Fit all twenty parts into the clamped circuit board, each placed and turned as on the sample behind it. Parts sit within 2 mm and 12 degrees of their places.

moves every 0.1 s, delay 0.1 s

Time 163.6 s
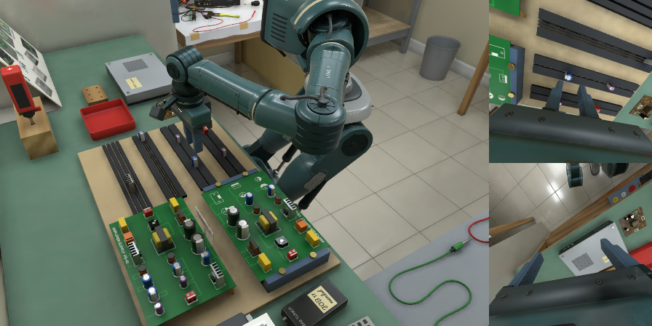C541 R448614565501600500512500401110e484568630 L469644433501600503447498585028e529595387

L499499498498504500500
L499499498498503501500e499493500
L500500498499502500500
L500499498499502500500
hold
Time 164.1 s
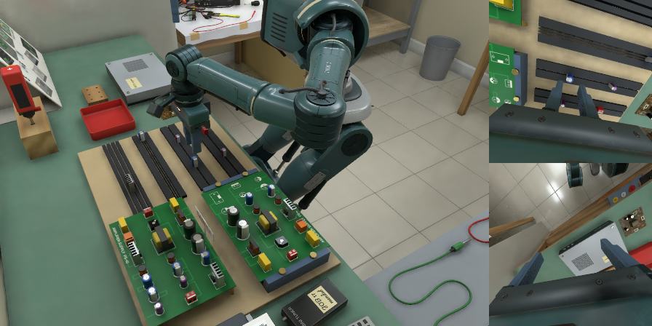C541 R448614565501600500512500401110e483568630 L469643432501600500452500588028e529592387

L500500500
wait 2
L500501500
L500506500
L500513499500499500500
L500518499e500501500
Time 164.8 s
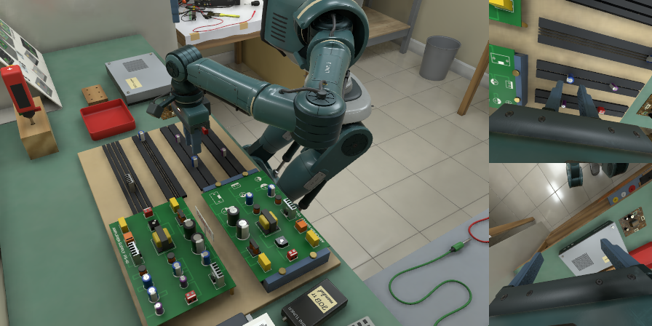C541 R448614565501600500512500401110e483568631 L469644432500600499453501588028e529592387

L500520500499499500500
L500518500
L500514500
L500509500
hold
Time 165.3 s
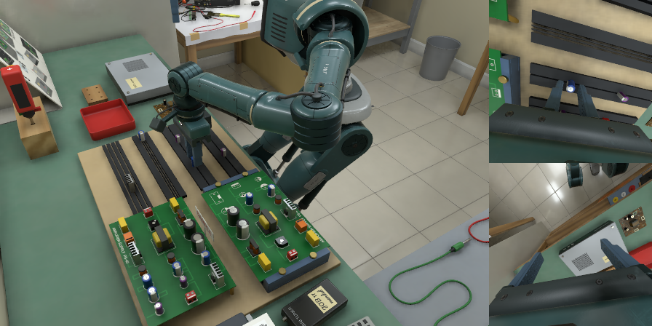C541 R448614565501600500512500401110e484568630 L469653431500600498452502588028e528593388

L500501500
L500500500500500500471
hold
hold
hold
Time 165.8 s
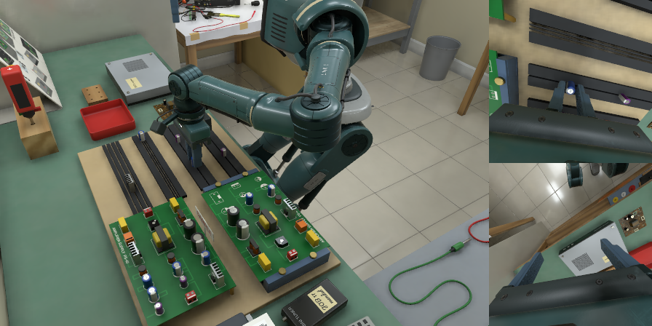C541 R448614565501600500512500401110e484568630 L469655431500600498452502588017e528594388

hold
hold
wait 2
L500494500
L500487499500499500500
L502481496500495500500
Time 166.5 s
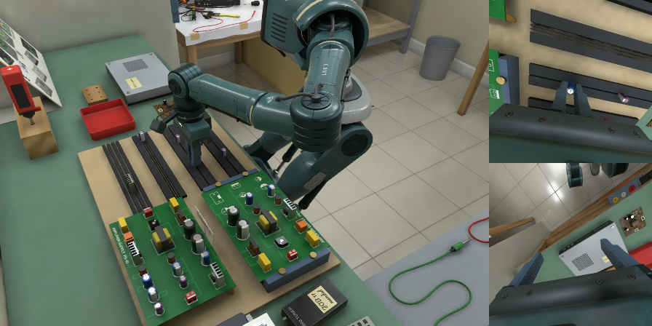C541 R448614565501600500512500401110e483568630 L469653431500600498452502588014e528594388

L505478490500490500500
L509477481500481500500
L512480473500473500500
L515488468500467500500
L516496466500464500500
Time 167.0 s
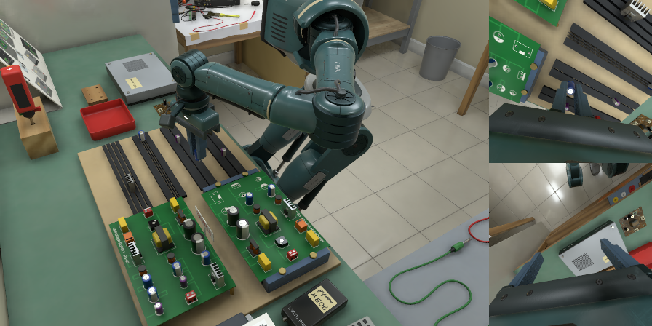C541 R448614565501600500512500401110e483568630 L472643424500600498430501572014e536591386

L516500465500463500500
L516500464500463500500
L517500464500462500500
L516501465500463500500
L516501465500464499500
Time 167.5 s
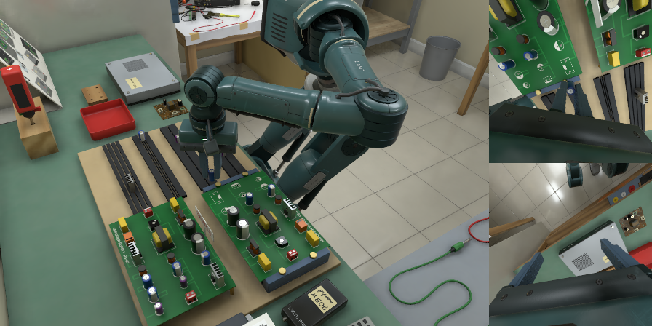C541 R448614565501600500512500401110e484568630 L482642403501600499400501505014e553590385

L515502466500465499500
L513507472500471500500
L510512480500479500500
L505509490499489500500
L502504496499496500500
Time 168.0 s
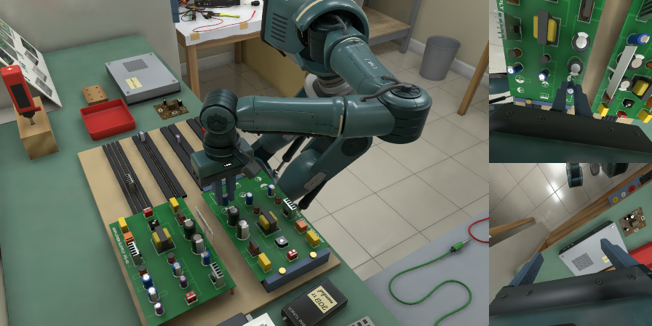C541 R448614565501600500512500401110e484568630 L489645389502600500411501455014e562588386

L500501499500499500500
hold
hold
hold
L500503501
L500506501
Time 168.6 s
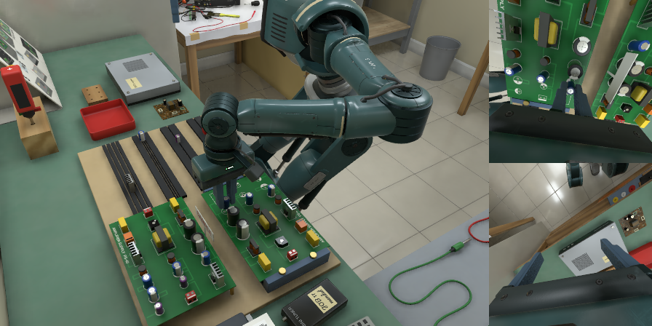C541 R448614565501600500512500401110e484568630 L489646388501600500412501453014e563588386

L500506501
L499504500
L499503500
L499503500
L500502500
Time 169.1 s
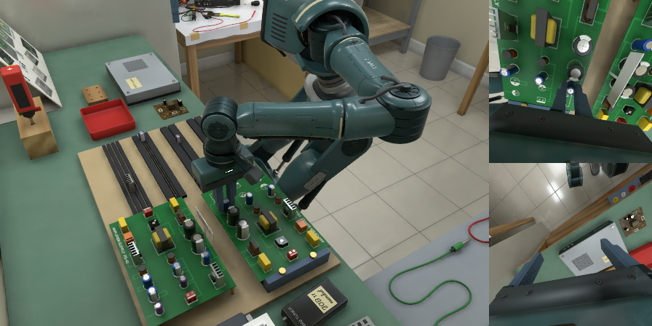C541 R448614565501600500512500401110e483568630 L489648389502600500412501453014e562588386

L500501500
hold
hold
L500501500
L500502500500501500510
L500502500
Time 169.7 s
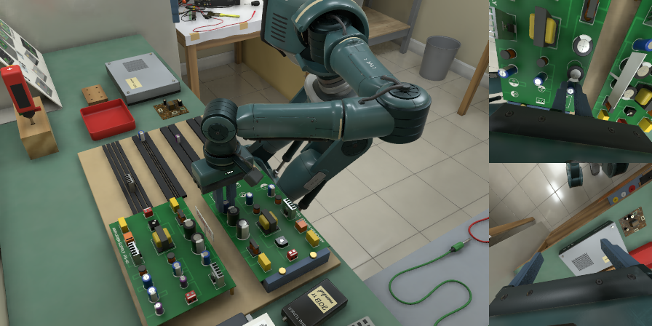C541 R448614565501600500512500401110e483568630 L489649389501600500412501453014e562588386

L500501500500500500500
hold
L500498500
L500490500
L499481501500501500504
